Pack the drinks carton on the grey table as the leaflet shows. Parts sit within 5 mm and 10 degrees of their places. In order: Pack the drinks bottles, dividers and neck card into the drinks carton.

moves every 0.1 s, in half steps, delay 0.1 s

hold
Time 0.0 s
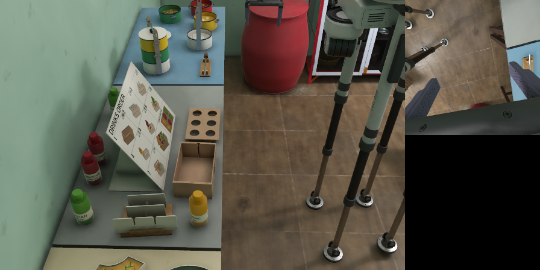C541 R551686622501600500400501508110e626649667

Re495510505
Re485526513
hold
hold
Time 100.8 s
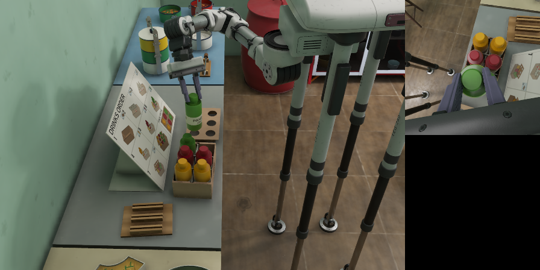C541 R488701517523582448409499459031e515682623

R537520479500490500500
R521510490
R507502497
hold
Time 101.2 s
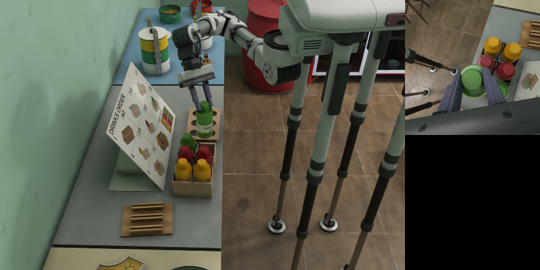C541 R495705513526582450412500453031e513684623

hold
hold
R502512500
R502528500
R502546500
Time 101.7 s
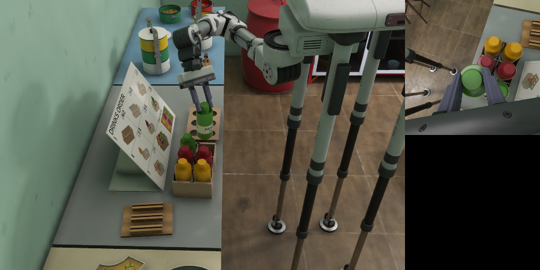C541 R495707513526582450412500453031e514684623

R500558500
R502560500
R500556500
R500548500
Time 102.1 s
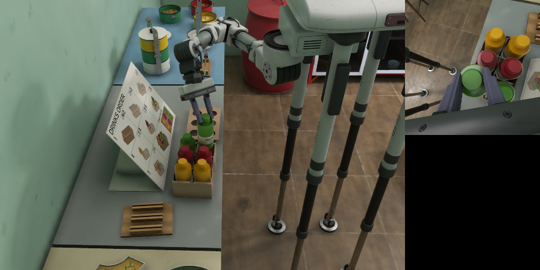C541 R495719513527582449412500453031e515691624

R500542502
R500544502
R500550500
R500552500
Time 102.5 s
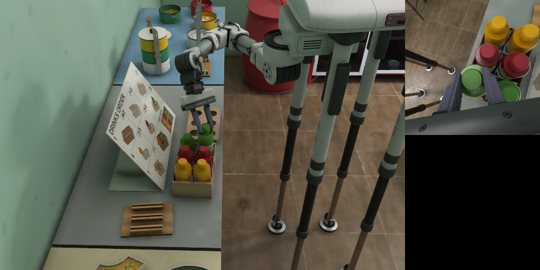C541 R495730513527582449412500453031e517696624

R500548500
R500536502
R500522500
R500510500
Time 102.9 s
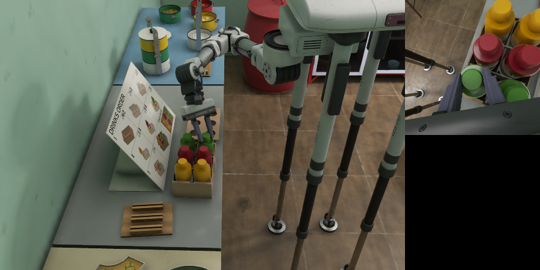C541 R495739513527582449412500453031e519701624

hold
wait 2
R500500502
R500504502500500500516
hold
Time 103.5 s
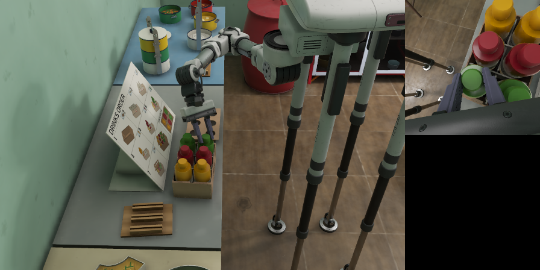C541 R495740513526582449412500453031e519702624

hold
hold
hold
hold
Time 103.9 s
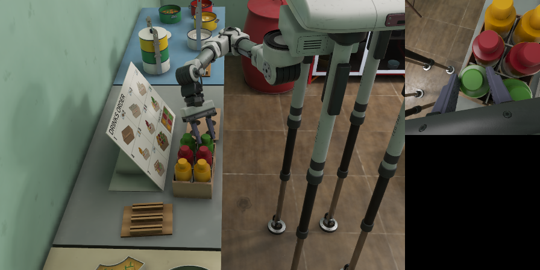C541 R495740514527582449412500453047e519702624

R500498500
R498490502
R497482503
R499470506
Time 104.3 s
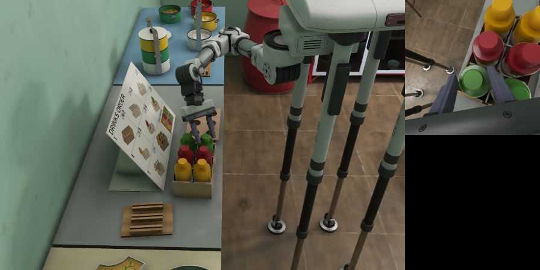C541 R495739514526582449412500453047e519702624

R499460506
R497454505
R497454503
R499460504
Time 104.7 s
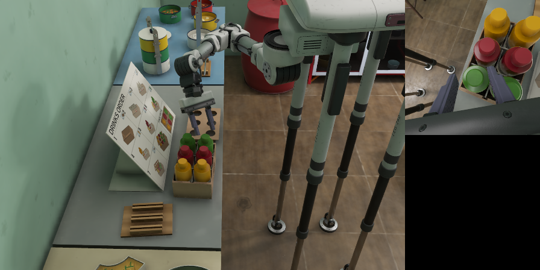C541 R494730515526582450412500453047e519698625

R500468502
R500482500
hold
hold
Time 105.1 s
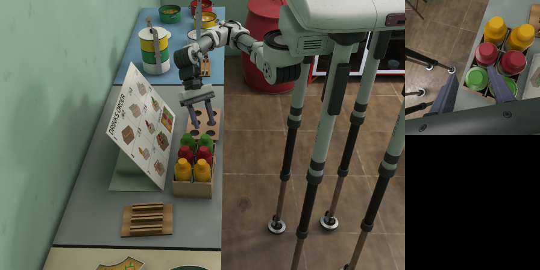C541 R494725515526582450412500453047e518695625

hold
hold
hold
R498502500
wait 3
B498501498
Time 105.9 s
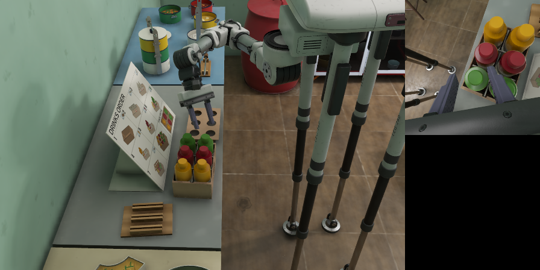C541 R494725515527582449412500453047e518695624

B492504492
B484509483
B476515474
B469521465
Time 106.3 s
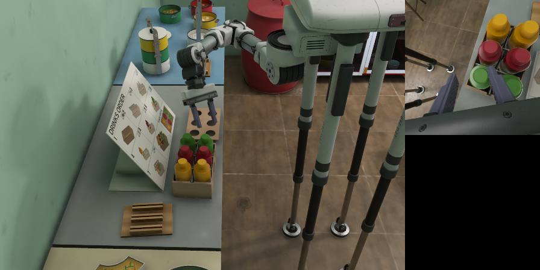C541 R497725517525582449410500456047e523695625

B462525457
B456529451
B451532445
B447536441
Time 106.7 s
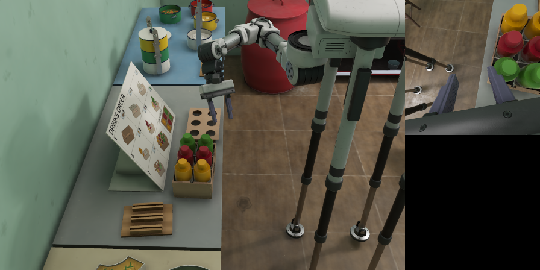C541 R512725523518582446405500469047e549695627

B445538437
B443539435
R500500500 B442540434
B443539435
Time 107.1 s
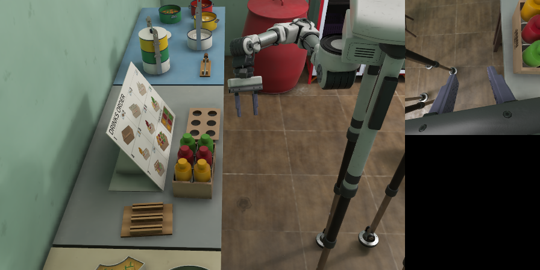C541 R534725528507582443401500487047e589695623

B445538437
B447536440
B450533444
B455530449
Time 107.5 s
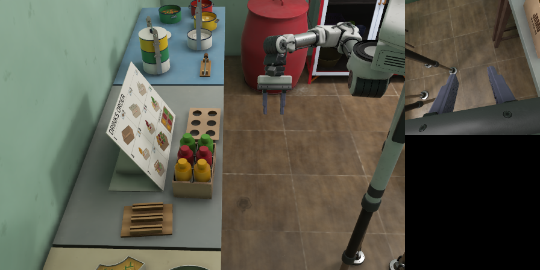C541 R556725529496582443400500506047e628695612

B461526456
B468521464
B475516472
B483511480
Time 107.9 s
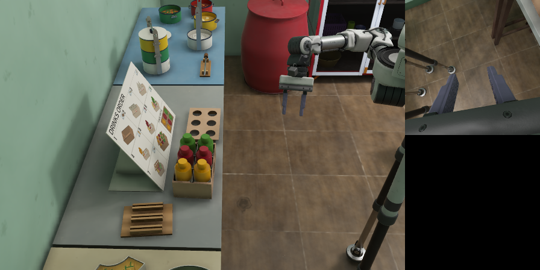C541 R570725527489582444402500518047e655695599

B491506490
hold
hold
hold
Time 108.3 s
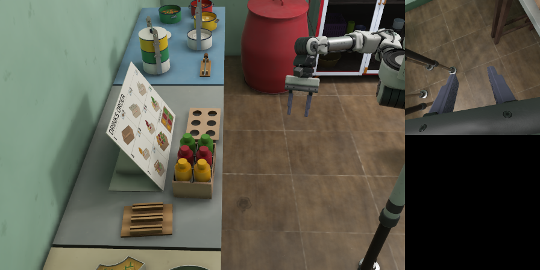C541 R573725527488582444402500521047e662695595

hold
hold
R491506506501500504467
R481512512504500511500
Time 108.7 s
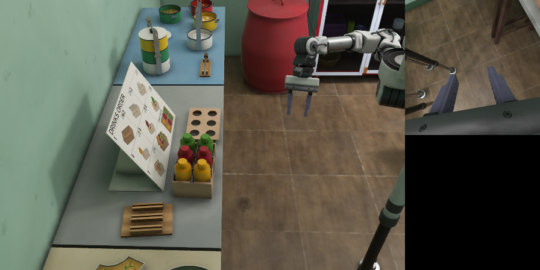C541 R573725527488582444402499521047e661695595

R472518518506500520500
R462524523507500524500
R453530529508500528500
R446534533511500535500
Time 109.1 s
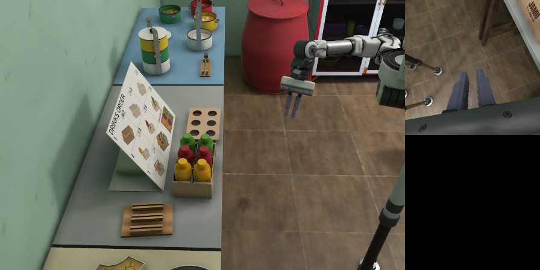C541 R566730531476582448403484520014e663699595

R443536535512498537500
R443536535512498537500
R443536537510500537500
R443534537510500537500
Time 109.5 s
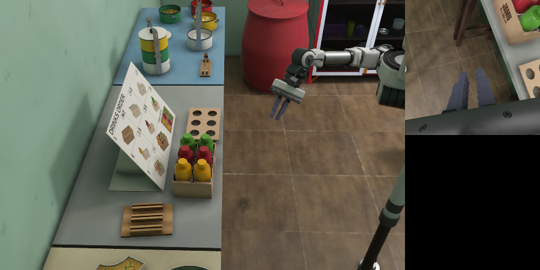C541 R554737538455576453411457516014e665710592

R445534535511500535500
R445534535513500535500
R445532535512500537500
R445532535510500537500
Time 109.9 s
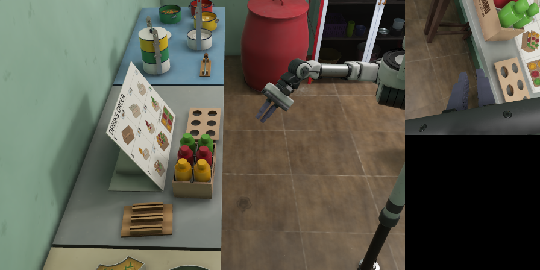C541 R541745546436564459426434512014e667722587

R445532535510500537500
R445532535510500537500
R445532535511500535500
R446532533511500535500
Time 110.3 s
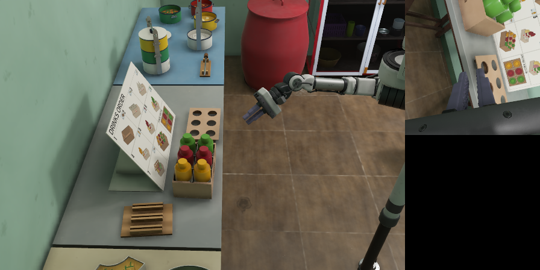C541 R529751553420547462447415506014e666735580

R448532532512500537500e476562458
R450530532511500535500e472566451
R455526529510500531500e467560452
R462522525509500526500e466552456
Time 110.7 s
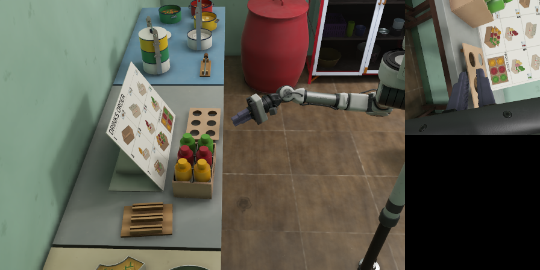C541 R518758560411528465471404499014e661747571

R472518518508500522500e471542463
R481512514505500515500e478530471
R490506508502500509500e487514483
R496502501502500502500e495504495
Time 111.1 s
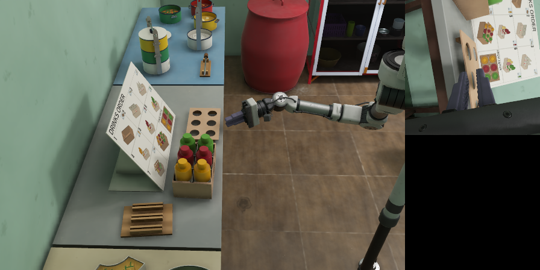C541 R512761564408516465485401495014e655757563

R500500500
hold
R500500500
R494504499
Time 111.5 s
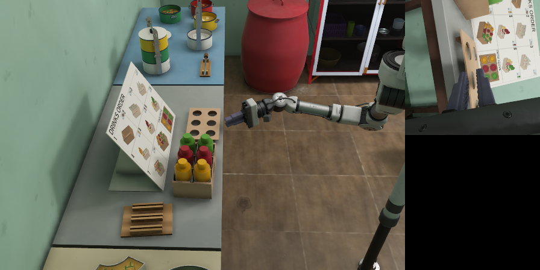C541 R512761564408516465485401494014e654757562

R489510496
R485516493
R481516492
R481512492
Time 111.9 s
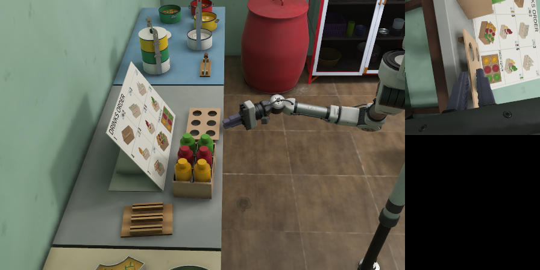C541 R510764562408516465485401494014e653758562

R481506492
R481502492
R481502492
R484500497
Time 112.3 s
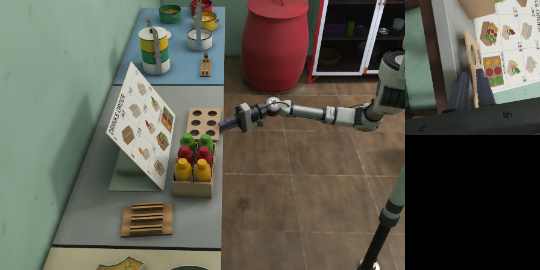C541 R506765561408516465485401495014e649758562

R488500497
hold
R498500498
R500500500500500500486
hold
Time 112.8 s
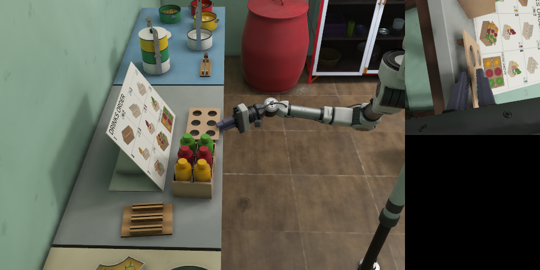C541 R504765560408516465485401495014e647758563

R500500500
hold
hold
hold
hold
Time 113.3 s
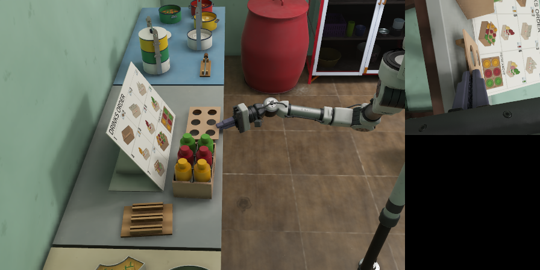C541 R504764560407515465486401495003e647758563

hold
R500494500
R500480500
R500462500
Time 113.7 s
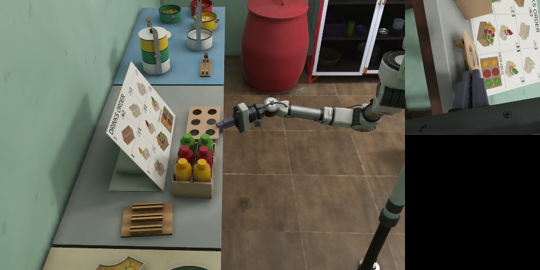C541 R504763560407514466487401495003e647758562

R500444500
R500424492
R497414483500500502500
R496412469499502504500
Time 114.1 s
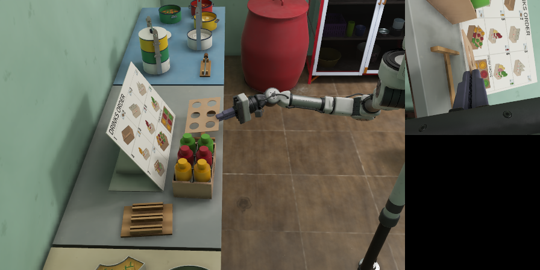C541 R504750559408516465485401494002e647751570

R496414452499502506500e492472527
R494424433499500506500e486492509
R492438421497500505500e476516487
R491454410496500507500e469542463
